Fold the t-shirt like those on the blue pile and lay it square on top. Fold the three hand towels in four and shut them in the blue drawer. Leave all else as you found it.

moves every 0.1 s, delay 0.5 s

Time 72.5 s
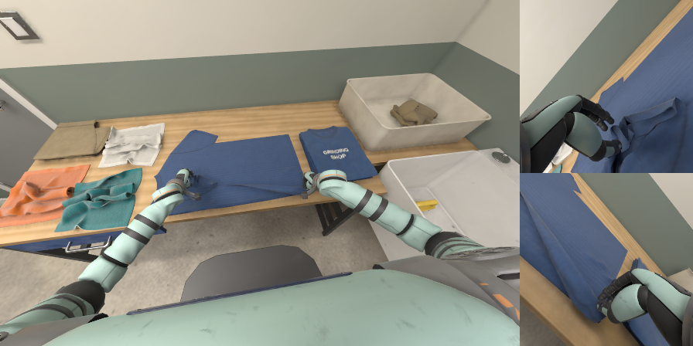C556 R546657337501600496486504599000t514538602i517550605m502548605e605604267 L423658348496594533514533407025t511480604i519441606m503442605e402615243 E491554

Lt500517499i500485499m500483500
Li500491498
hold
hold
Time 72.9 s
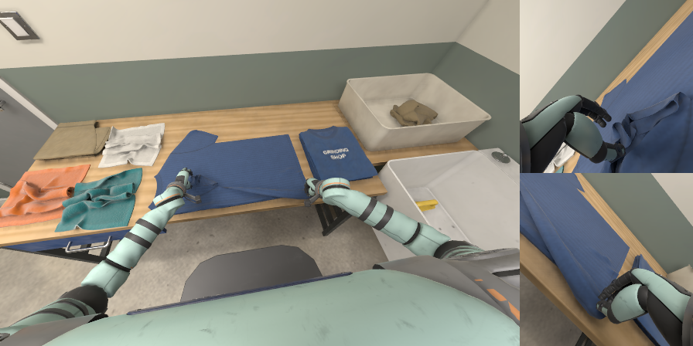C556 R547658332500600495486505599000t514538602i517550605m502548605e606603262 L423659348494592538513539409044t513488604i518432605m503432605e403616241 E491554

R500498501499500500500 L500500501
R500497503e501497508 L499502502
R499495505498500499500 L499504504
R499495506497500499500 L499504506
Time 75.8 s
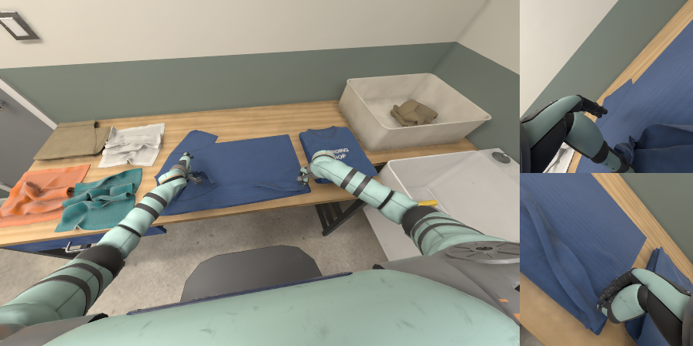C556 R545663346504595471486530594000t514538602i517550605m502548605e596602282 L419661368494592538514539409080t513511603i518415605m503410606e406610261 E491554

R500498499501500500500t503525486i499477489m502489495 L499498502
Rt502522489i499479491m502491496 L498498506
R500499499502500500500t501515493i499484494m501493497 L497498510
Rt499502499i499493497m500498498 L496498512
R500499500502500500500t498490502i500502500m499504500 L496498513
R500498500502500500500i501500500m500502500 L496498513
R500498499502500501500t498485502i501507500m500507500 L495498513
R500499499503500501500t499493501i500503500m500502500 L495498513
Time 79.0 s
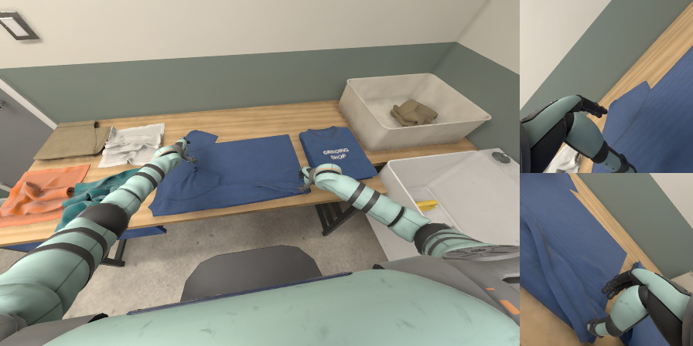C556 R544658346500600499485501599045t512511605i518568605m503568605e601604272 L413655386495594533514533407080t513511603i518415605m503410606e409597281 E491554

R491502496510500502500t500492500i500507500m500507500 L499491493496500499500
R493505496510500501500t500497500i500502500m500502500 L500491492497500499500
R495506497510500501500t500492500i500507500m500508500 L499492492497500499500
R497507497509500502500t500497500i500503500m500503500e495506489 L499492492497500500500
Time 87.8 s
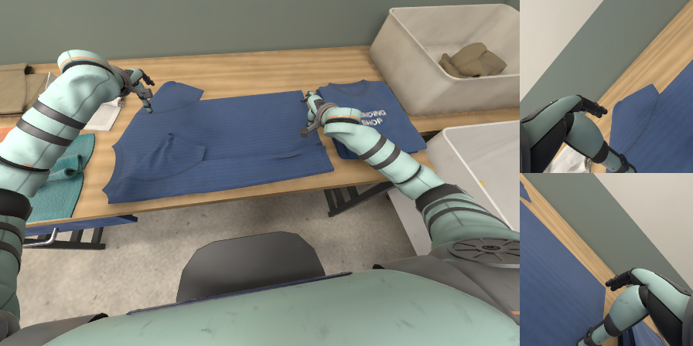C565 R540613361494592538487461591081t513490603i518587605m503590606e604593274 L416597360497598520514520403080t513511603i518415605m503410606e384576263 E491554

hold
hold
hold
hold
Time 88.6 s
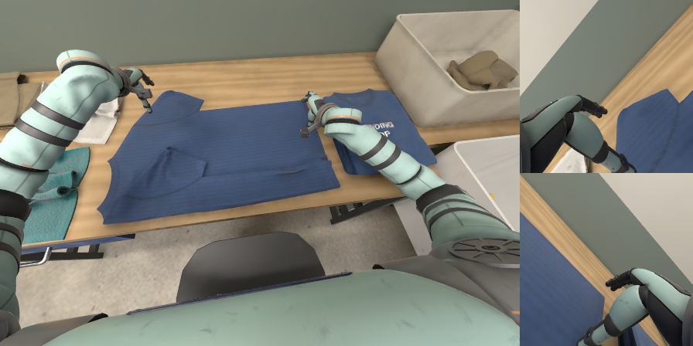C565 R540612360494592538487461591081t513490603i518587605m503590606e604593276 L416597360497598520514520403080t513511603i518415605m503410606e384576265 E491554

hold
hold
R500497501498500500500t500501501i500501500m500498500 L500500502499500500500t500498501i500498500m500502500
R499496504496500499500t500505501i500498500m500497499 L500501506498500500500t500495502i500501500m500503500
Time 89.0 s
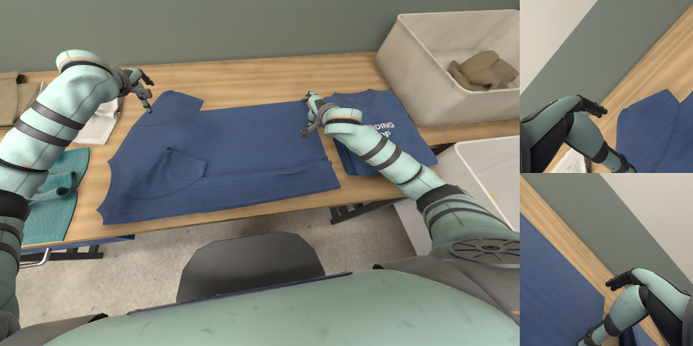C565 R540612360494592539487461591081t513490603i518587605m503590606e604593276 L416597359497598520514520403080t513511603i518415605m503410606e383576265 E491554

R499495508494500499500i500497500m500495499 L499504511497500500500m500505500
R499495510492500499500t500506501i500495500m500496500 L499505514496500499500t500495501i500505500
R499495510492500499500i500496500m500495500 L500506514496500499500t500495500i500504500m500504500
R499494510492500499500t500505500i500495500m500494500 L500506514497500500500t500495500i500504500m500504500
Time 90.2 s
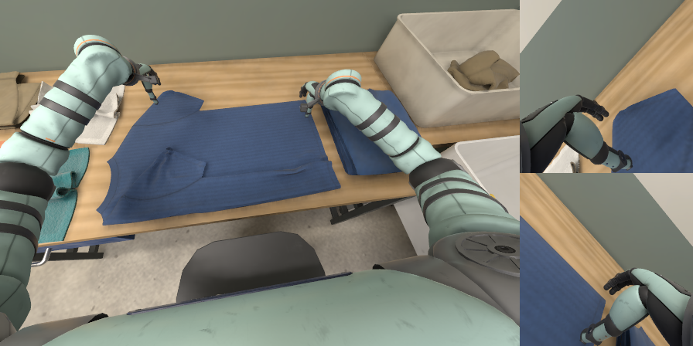C565 R539609368497599516486484598065t513499605i518577605m503579605e599586288 L415603371499600508514508401066t513500605i518423605m503420606e392574275 E491554

Rt500504500m500496500 L500500503t500496500i500504500m500505500
Rt500509500i500494500 Lt500496500i500504500
Rt500501500i500499500 Lt500496500m500502500
Rt500507500i500495500m500497500 Lt501483498i500511499m500506499
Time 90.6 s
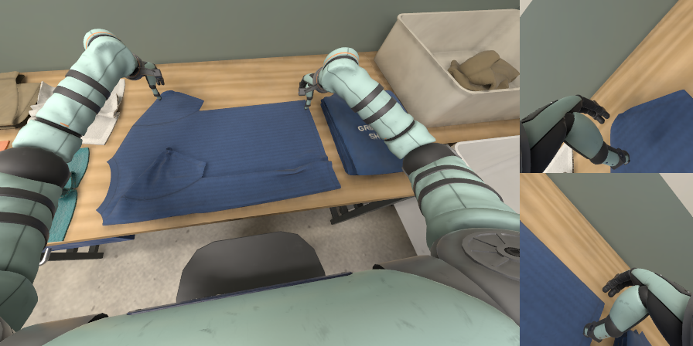C565 R538608372500600503486497599053t513506605i518571605m503573605e594582295 L414607378500600501514501401055t513495605i518427605m503427606e398572281 E491554

R501500500t500498500i500502500m500499500 L500500499t500497500i500502500m500501500
R501505502i500502500 L500505500t500502500i500499500m500499500
R501511504m500501500 L500511502i500495500
R501515505 L500514503
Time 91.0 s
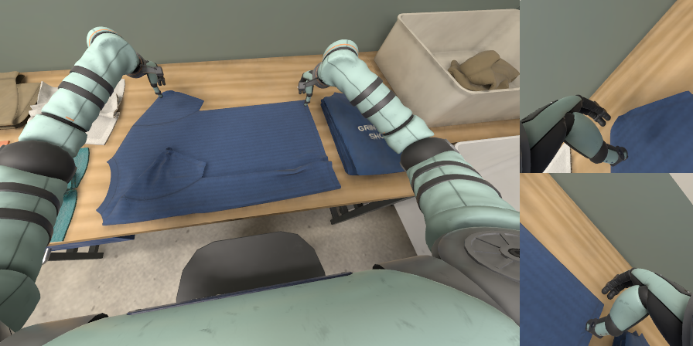C565 R538607373500600500486500599042t513512605i518566605m503568605e592580297 L415607379500600500514500401046t513490605i517432605m504432606e401570284 E491554

R502516505 L500516503500499499500
R502515504 L500515503
R501513504 L500512502500500500500
R501507502500499500500 L500506500
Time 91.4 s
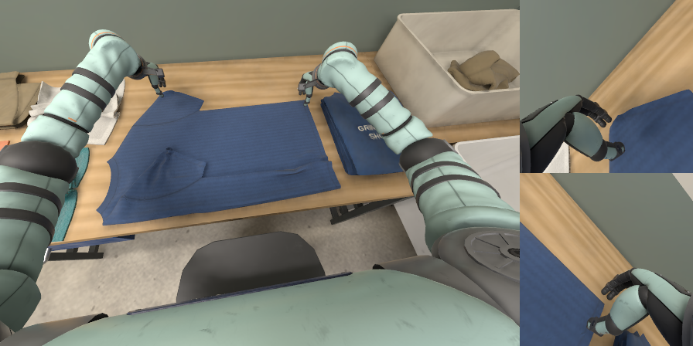C565 R538609374500600500486500599042t513512605i518566605m503567605e592581297 L414609380500600500514500401039t513486605i518435605m504433605e402571284 E491554

L500501499
hold
hold
hold
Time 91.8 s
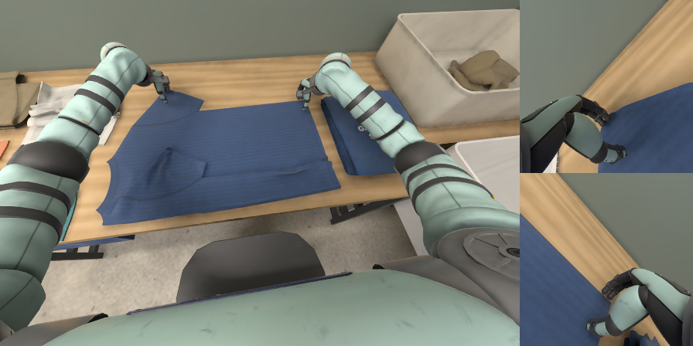C565 R539617377500600500486500599044t513511605i518567605m503567605e590583297 L414617382501600500515500401043t513489605i518433605m503432605e405572285 E491554

hold
R500500499 L500500498
R500501499 L500502498
R499502499 L500502498
R499501499 L500501498
R500500499 L501501498
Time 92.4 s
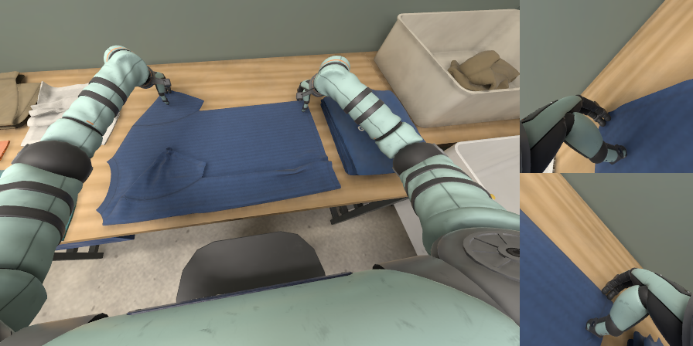C565 R539618377500600500485500599044t513511605i518567605m503567605e589584296 L414618382500600500514500401043t513489605i518433605m503432605e406573286 E491554

hold
hold
L500500499
Lm500501500
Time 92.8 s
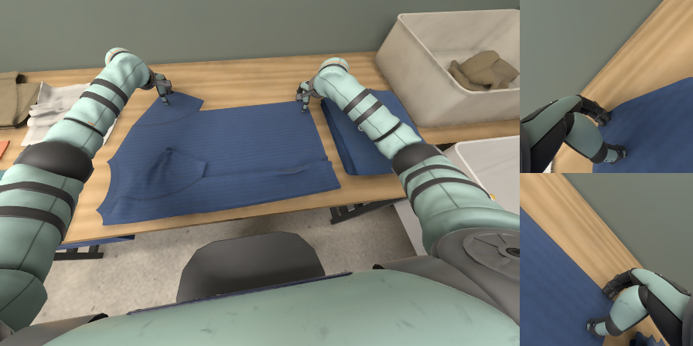C565 R539619377500600500485500599044t513511605i518567605m503567605e589584296 L414619382500600500514500401043t513489605i518433605m503432605e407573285 E491554

Rt500502500i500498500m500498500 L500500498t500498500i500502500m500503500
R500499498t501511499i500493500m500497500 L500500497t500490499i500505500
R500499497t502523496i500486498m500493499 L500500496t501479496i500512499m500506499
R500499496t503536488i499477494m500488497 L500500496t503466489i500521495m500511497
R500499496t504536484i499475491m500485496 L500500496t504463484i499525492m500515496
Rt502522490i499484494m500488497 L501499496t503475489m500513497
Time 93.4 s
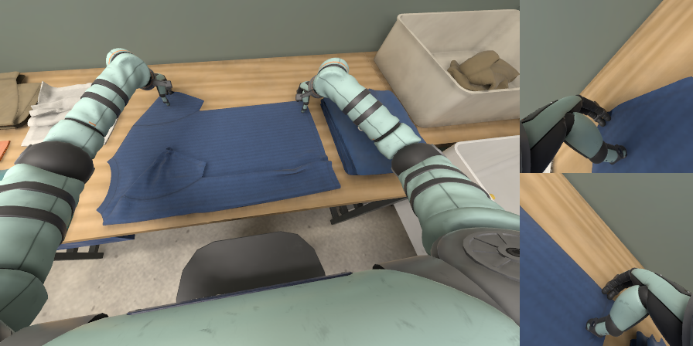C565 R539620378500600500485500599044t513511605i518567605m503568605e589584297 L414620383500600500514500401043t513489605i517433605m503432605e407573286 E491554

R501498497t501510496i500490497m500493499 L501498496t501492498i500509498m500506500
R501498496t501503500i501494499m500499501 L501498496t500498500i501506499m500501501
R500498496t499492504i501500501m500503503 L500498496t500501502i501504500m500499502
R500498496t499484505i501505502m500505503 L500499496t499505503i500502500m500498502
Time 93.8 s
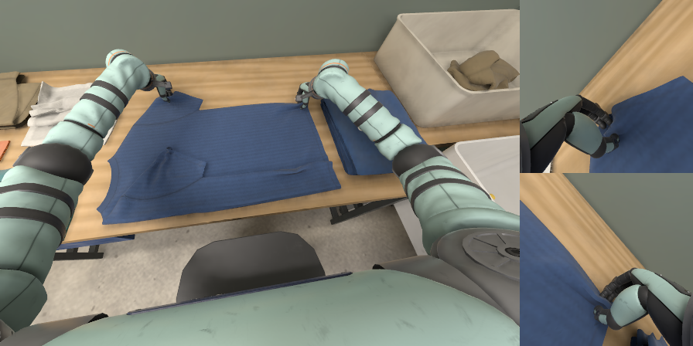C565 R539620376500600500485500599006t514536599i517551603m503558603e589585296 L415620382500600500514500401008t514465600i517448603m503441603e406574285 E491554

R500499496t498485505i500504502m500503502 L501499496t499510504i500499501
R500499497t499489503 L501499496t499513504i500496501m500498501
R501499497t499498501i500499500m500498500 L500499496t499509503i500498502m500501501
R501499497t500507499i500497499 L500499496t500500501i500499501m500500501
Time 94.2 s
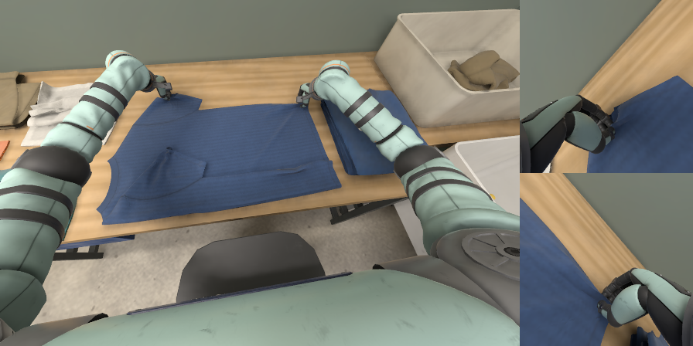C565 R539620375500600500485500599000t514538599i517551603m503551603e590585295 L415620380500600500515500401000t514461599i518449603m503448603e405575284 E491554

R500499496t502520494i500488496m500494498 L500499496t501488496i500506498m500503499
Rt504531486i499481492m501490496 L500500496t503474489i499515494m500508497
R500499497t505533480i499478489m501488494 L500500496t505466480i499523489m501512494
R500498496t504528482i499480490 L501499496
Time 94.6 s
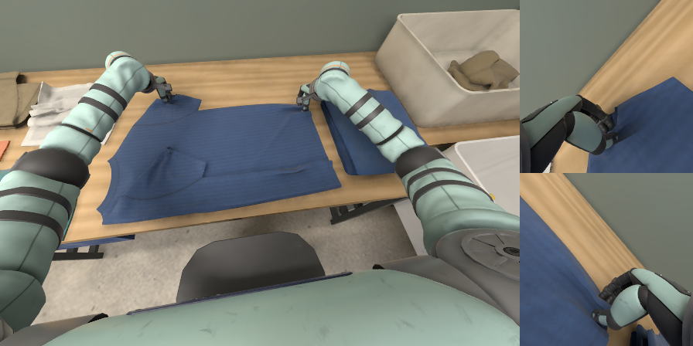C565 R539620375500600500485500599017t513525604i518554605m503555605e591585295 L415620379500600500515500401010t513470603i517448604m503446604e404575283 E491554

R501498496i499479490m500491496 L501499496m500507497
R501499497t505528482 L500499496t504472481i499522489m500506498
R500499497i499478489m500490496 L500499496t504471481m500506498
Rt504529481i498477488m500489495 Li499523489m500506498
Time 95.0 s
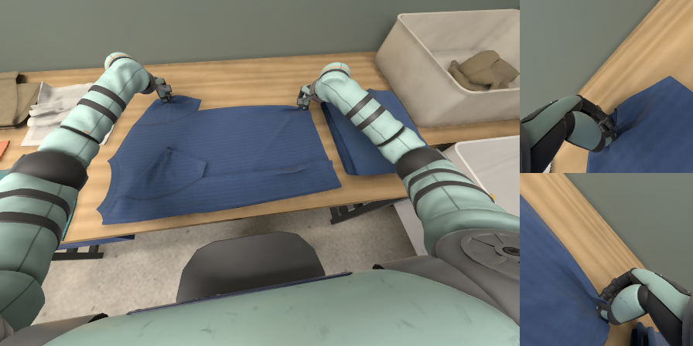C565 R540620373500600500485500599000t514536602i517548603m504549603e592585294 L415620378500600500514500401000t514463601i517451604m503451603e403576282 E491554

Lm500506497
Lt505471481i498524488m500507497
Li499524488
Rt505530481i498476488 Lt505470481
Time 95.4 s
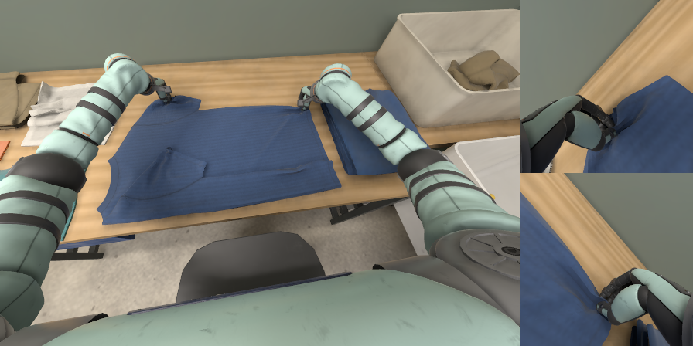C565 R540620372500600500485500599000t514537601i518548604m504548603e592585294 L415620377500600500515500401000t514462601i518451604m504455602e402576281 E491554

Lt505471481m501506497
Li498525487
Ri498476487m502490495
Rt505530480 Lt506473481m501505498
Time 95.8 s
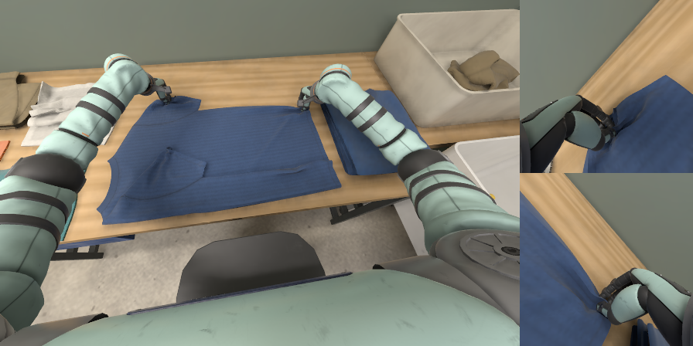C565 R540620372500600500485500599000t513537602i518548604m503547603e593586293 L415620377500600500514500401000t513461601i518451604m503456602e402577281 E491554

R500498499i498475487m501489495 L500497498
R500496498501500501500 L501492496501500500500
R500494497502500501500 L501485494502500500500t506472481
R500492496503500500500t505531480i498475486 L501478492503500501500m500505497
R500490496504500500500 L502473490503500500500
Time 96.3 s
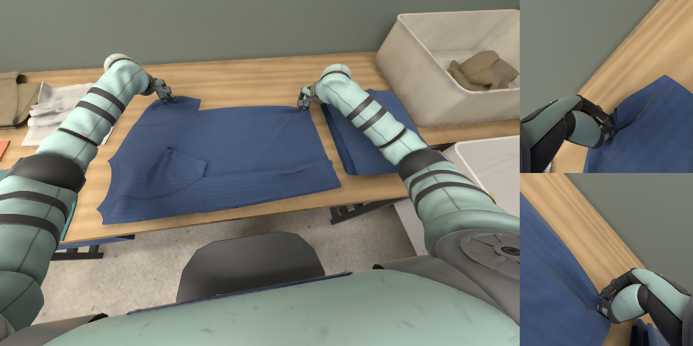C565 R540620372500600500485500599000t514538602i518548605m503547603e593586294 L415620377500600500515500401000t512458601i518451605m503459601e402577281 E491554

R500490496504500501500m501489495 L502471488503500500500
R500490495503500501500 L502472486504500501500t506472480i497526486
R501491495503501500500t505532479 L502473484504500501500m500506497e486494491
R501491494504501500500i498474486 L502474482503500500500e485493491
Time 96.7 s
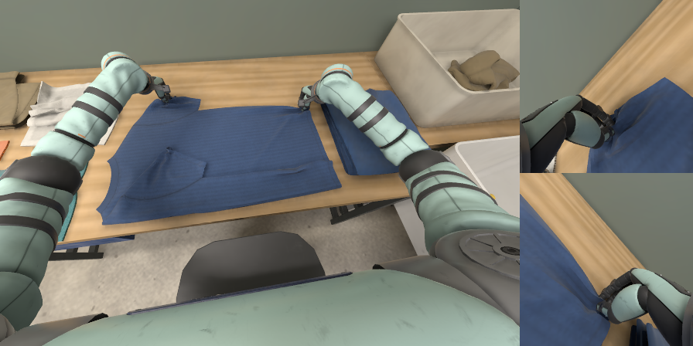C565 R540619371499600501485499599000t513537602i518548605m503546604e593586292 L415617376500600501514501401000t513458601i519451605m504459602e400576279 E491554

R501490493504500501500 L503476479503500500500
R502491492504500501500 L503477477503500500500
R502492492504500500500 L503479476503500500500t506471480
R501493492504500500500 L503482475503500501500
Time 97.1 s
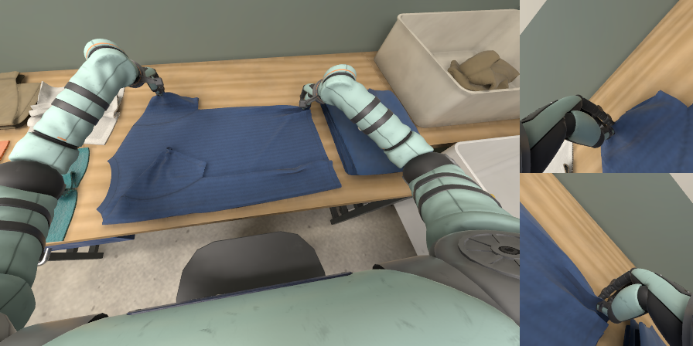C565 R540615370498600507485493599000t513538602i518548605m502545604e595586291 L416605371499600507514507401000t513458601i519451605m504459602e394575276 E491554

R501494491503500501500 L504484474503500501500
R502494491503500501500 L504486473504500500500
R502495491504500501500 L504488471504500500500
R502496490504500500500 L504490471503500500500
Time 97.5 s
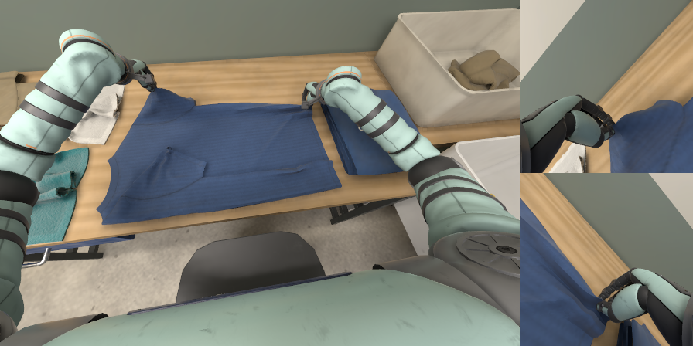C565 R541611368498599513486487598000t513538602i518548605m501545604e598586289 L418595363498599513514513402000t513458601i519451605m504459602e387573270 E491554

R502496490503500500500 L504491473502500500500i497527486
R501496492503500500500 L504493476502500500500
R501497494 L503495481502500501500
R501498496501500500500 L502496488t506470479m500506496
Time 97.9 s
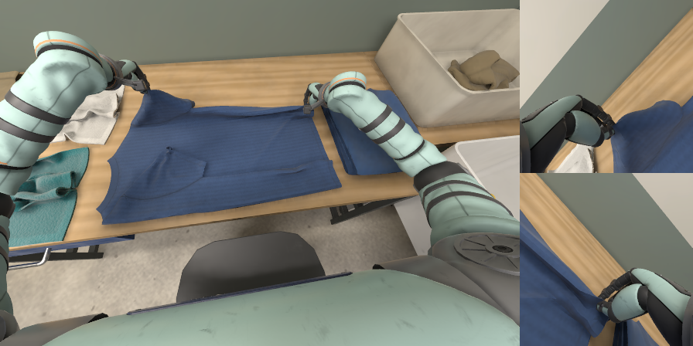C565 R541609365497598518486482597000t513538602i518548605m501545604e601586286 L419588352497598519514519403000t513458602i519451605m504459602e381572264 E491554

Li497527485
L500499498
R500499499
hold
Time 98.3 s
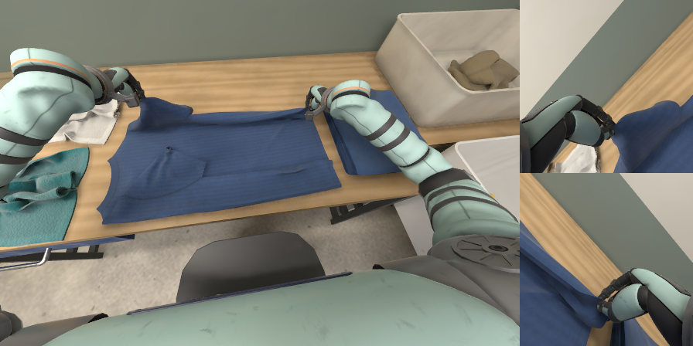C565 R542608361496597523486476596000t513538602i518548605m501545604e603587283 L421584340497597523514524404000t513458602i519451605m504459602e376571257 E491554

hold
hold
hold
hold
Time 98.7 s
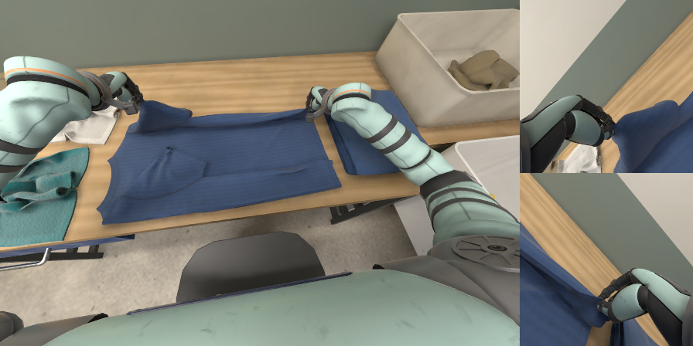C565 R542608361496597524486476596000t513538602i518548605m501545604e604588282 L421584337496597524514524404000t513458602i519451606m504459602e375570255 E491554

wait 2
B498500500
B489500500
B474500500
L501495494 B462500500
B460500500
B468500500
R500502503500500500500 B484500500
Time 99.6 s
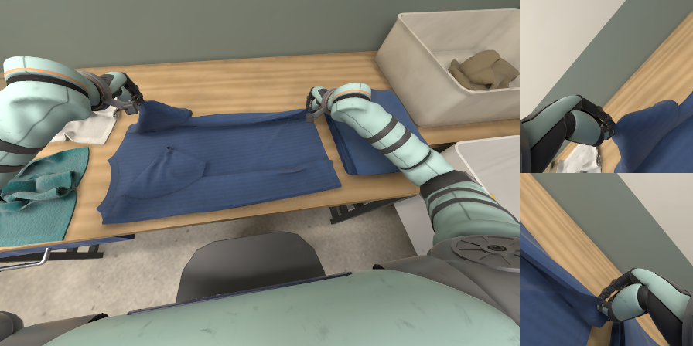C565 R542608360496597524486476596000t513538602i518548605m501545604e604588281 L421584337496597524514524404000t513458602i519451606m504459602e375570255 E491554

hold
hold
hold
hold
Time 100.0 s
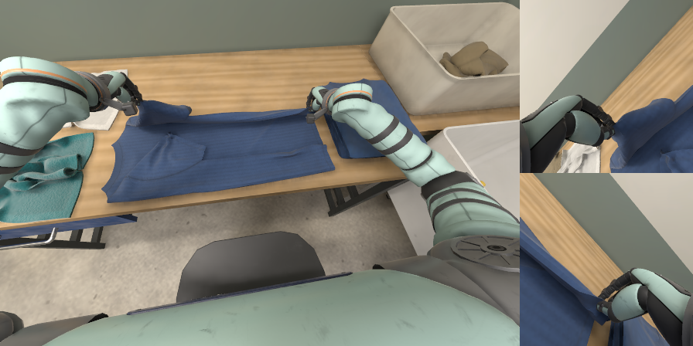C565 R542607361496597525486475596000t513538602i518548605m501545604e604588285 L421583337496597525514525404000t513458602i519451606m504459602e374570258 E491554

hold
hold
hold
R499500502
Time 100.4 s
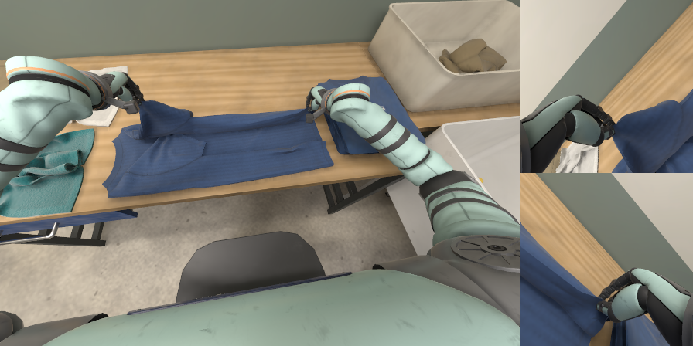C566 R542609360497597524486476596000t513538602i518548605m501545604e604588280 L421585337496597523514523404000t513458602i519451606m504459602e375570254 E491554

hold
hold
hold
hold
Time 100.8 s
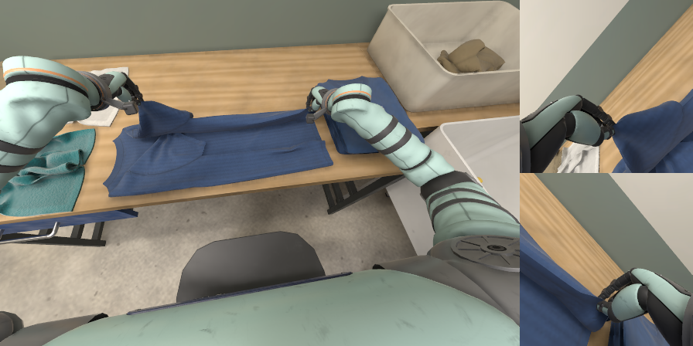C565 R542608361496597525486475596000t513538602i518548605m501545604e604588282 L421583337496597524514524404000t513458602i519451606m504459602e375570256 E491554

R501500498501500500500 L501501495
L502504491
R501500497502500500500 L502506487501500500500
R501501496503500500500 L503508483
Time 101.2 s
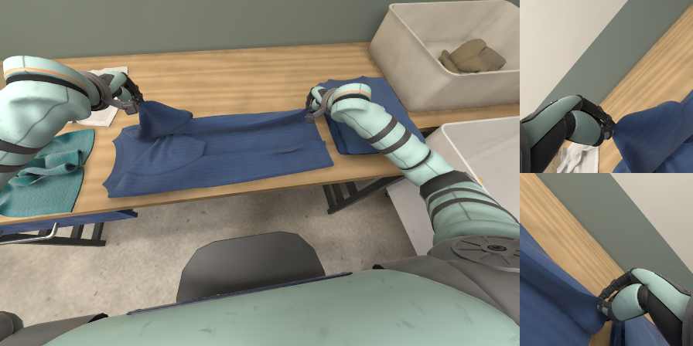C565 R542608360496597525486475596000t513538602i518548605m501545604e604588282 L421584337496597524514524404000t513458602i519451606m504459602e375570255 E491554

R501502495503500501500 L504510481
R501502496504500501500 L504511481501500500500
R501502496504500500500 L503512481
R501502496503500500500 L503512481501500500500
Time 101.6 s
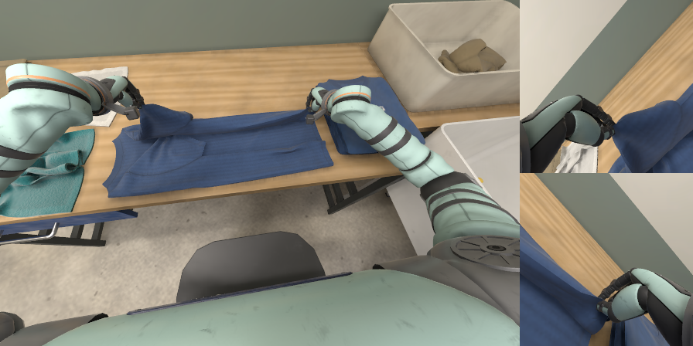C565 R542608360496597526486474596000t513538602i518548605m501545604e604588281 L422585335496597524514525404000t513458602i519451606m504459602e374571254 E491554

R501502496503500501500 L503513482
R501502497504500501500 L504514483
R501503497504500500500 L504514483501500500500
R501503497503500500500 L503515484
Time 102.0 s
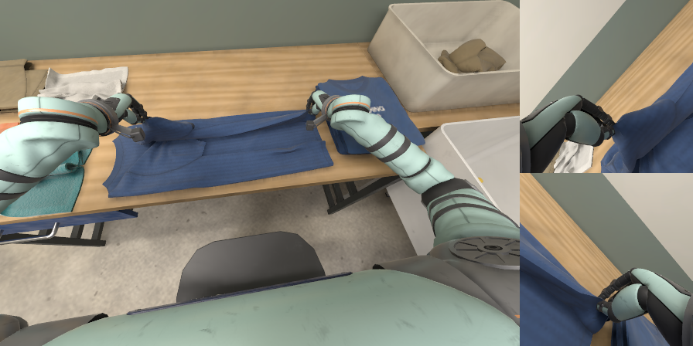C565 R543610359496595531487469594000t513538602i518548605m501545604e605590278 L423590327496597526514526405000t513458602i519451606m504459602e373573248 E491554

R501502497503500501500 L502516485
R501503497504500501500 L502516486501500500500
R501503497504500500500 L503516487
R501502497503500500500 L503516489
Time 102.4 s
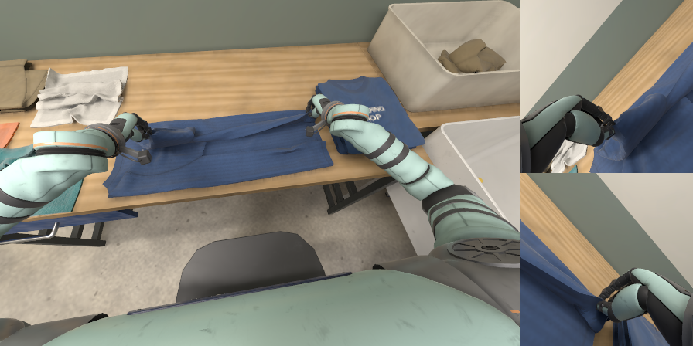C565 R543611358495593536487464592000t513538602i518548605m501545604e606592275 L425597320496596527514527405000t513458602i519451606m505459602e372576241 E491554

R501501498502500500500 L502513491
R501501499 L501509493501500500500
R501500499501500500500
hold
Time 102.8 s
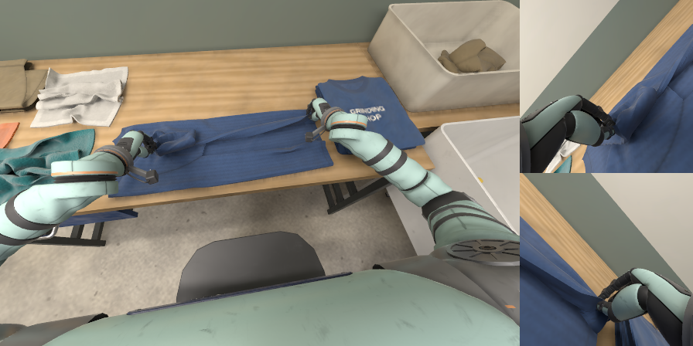C565 R543613357494591540487459590000t513538602i518548605m501545604e606594272 L426605313496596528514529405000t513458602i519451606m505459602e372580234 E491554

L500499499
hold
hold
hold
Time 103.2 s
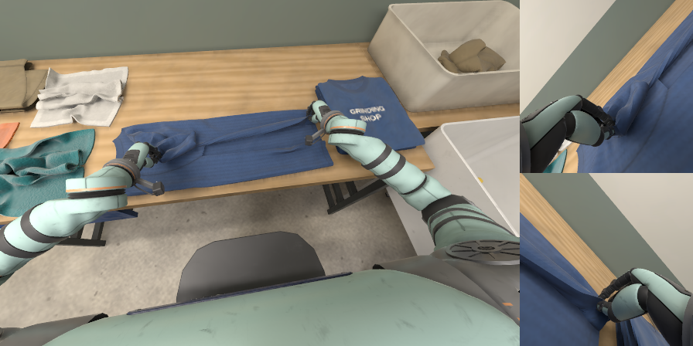C565 R543614357494590543487457589000t513538602i518548605m501545604e606595270 L427610310496596529514530405000t513458602i519451606m505459602e373584229 E491554

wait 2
R500498501 L500499498499500500500
R500497503499500500500 L500499497498500500500
R499496505497500500500 L500499496497500500500
R499496507497500500500 L500500494496500500500
R500496507497500500500 L500501493496501499500
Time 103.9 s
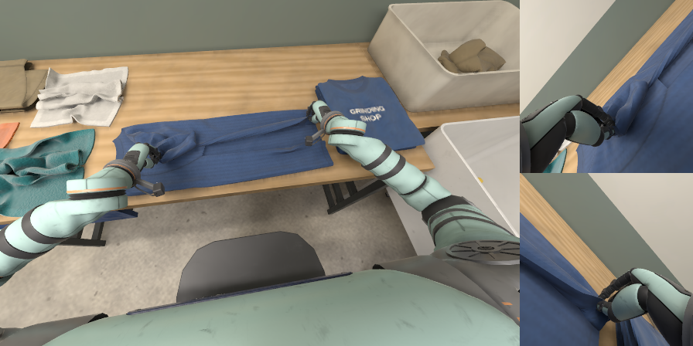C565 R543614357494590543487457589000t513538602i518548605m501545604e606595270 L427610310496596529514530405000t513458602i519451606m505459602e373584229 E491554

R500496507497500500500 L500501494496500499500
R500497507497500499500 L500501494496500499500
R500498508497500499500 L500501494496500500500
R499499508497500500500 L499501494495500500500
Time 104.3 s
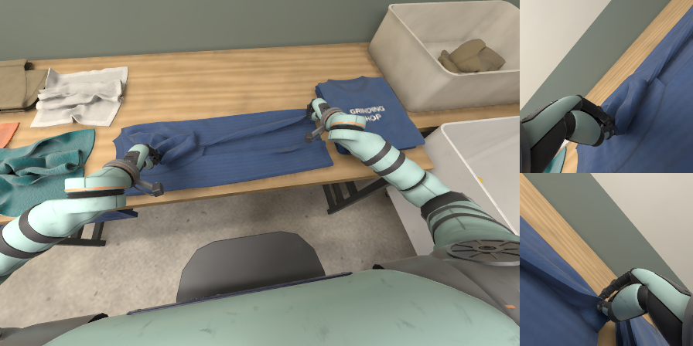C565 R543613359494591540487459590000t513538602i518548605m501545604e606594272 L426611309496597526514526404000t513458602i519451606m505459602e373583229 E491554

R499500507497500500500 L499502495495500499500
R500501507497500500500 L500502495496500499500
R500500507497501500500 L500502495496500500500
R500500505 L500501495497500500500
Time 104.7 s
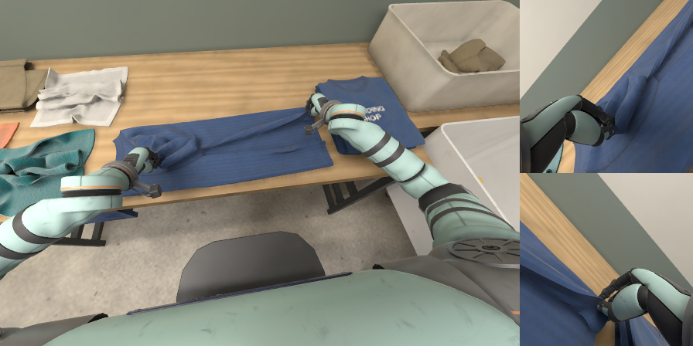C565 R543613362495593536486464592000t513538602i518548605m501545604e605592276 L426612306497598520514520403000t513458602i519451606m505459602e372582229 E491554

R500500504499500499500 L500501497498500500500
Ri498473485 L500500498
hold
hold
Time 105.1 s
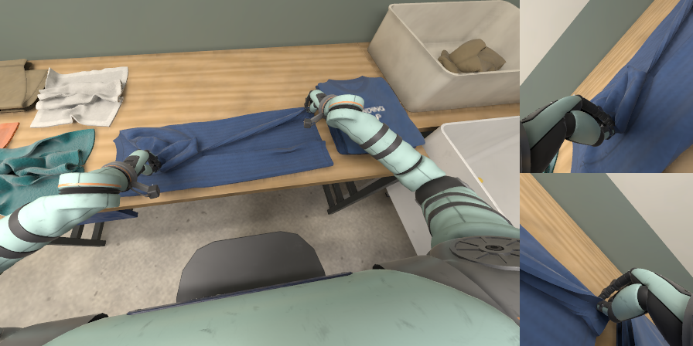C565 R543614366495595531487468594000t513538602i518548605m501545604e603591280 L426613304498599513514513402000t513458602i519451606m505459602e371581229 E491554

hold
hold
hold
hold
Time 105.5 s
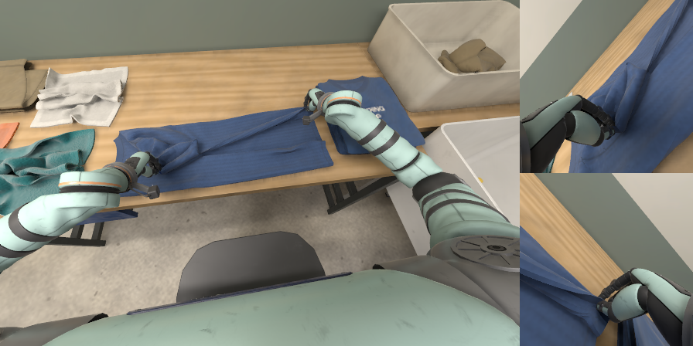C565 R542614367496595530487470595000t513538602i518548605m501545604e602590282 L426614303498599510514510402000t513458602i519451606m505459602e371580229 E491554

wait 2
R500498500 L500494503
L499489508501500500500
R500497500 L498484513503500500500
R500496500501500501500 L498480516504500500500
R500496500 L497479518503500501500
R500497500501500500500 L497479519503500501500
R500497501 L497479520504500500500
R499497501501500500500 L497480520504500500500
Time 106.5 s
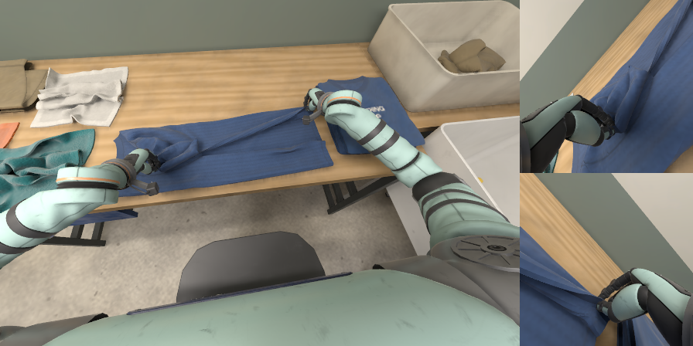C565 R542614368496595530487470595000t513538602i518548605m501545604e601590282 L426612305498599511514511402000t513458602i519451606m505459602e371580231 E491554

R499496501 L497480521504500501500
R500496500501500500500 L498481521504500501500
R500497500 L497483522505500500500
R500497501501500500500 L497485523505500500500
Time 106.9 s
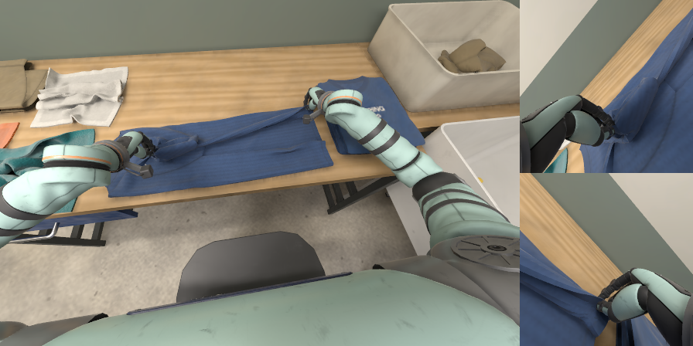C565 R542613368495595531487469594000t513538602i518548605m501545604e601590282 L425604313497599516514516402000t513458602i519451606m505459602e371577237 E491554

R499497501 L497487524504500501500
R499497501501500500500 L497489523504500501500
R500498501 L497491519503500500500
R500498500501500501500 L498493513502500500500
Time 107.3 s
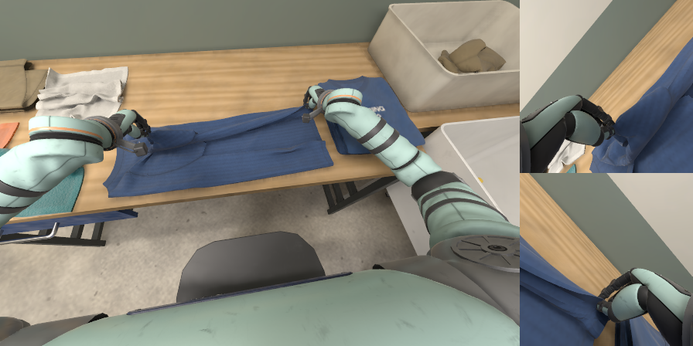C565 R542612369495595532487468594000t513538602i518548605m501545604e601590282 L423596323497598521514521403000t513458602i519451606m505459602e372575244 E491554

L499496506502500500500
L500498501
hold
hold
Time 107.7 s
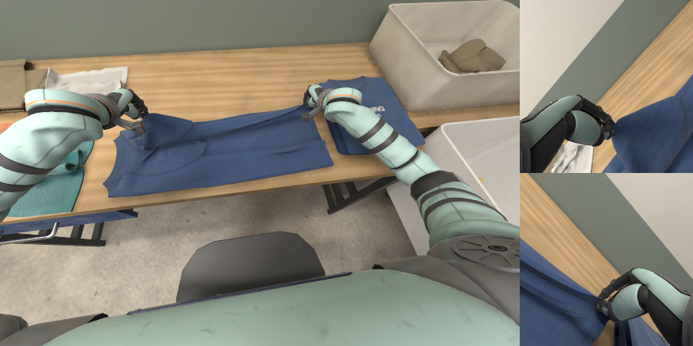C565 R542612370495594533487467593000t513538602i518548605m501545604e601590283 L422590334496596527513527405000t513458602i519451606m505459602e375575250 E491554

hold
hold
hold
hold
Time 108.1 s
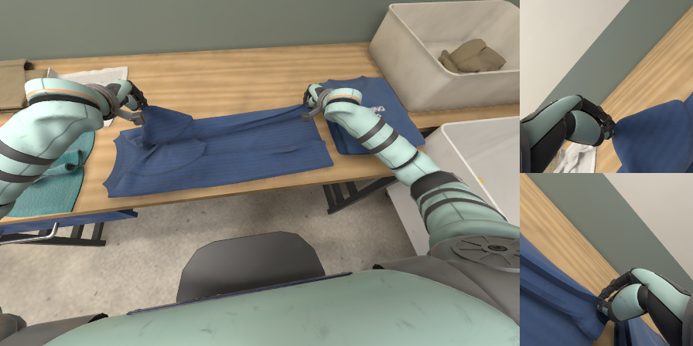C565 R542612370495594534487466593000t513538602i518548605m501545604e601591282 L421589339496596529513529405000t513458602i519451606m505459602e376575252 E491554

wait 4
L501500495
R500499498501499500500 L502503490
R500500498502499500500 L502506485501500500500
R501500498502500500500 L502508482e496502487
R501500497502500500500 L503510481501500500500e496503487
R500501497502500500500 L504511481
R500501498502500500500 L504512482501500500500
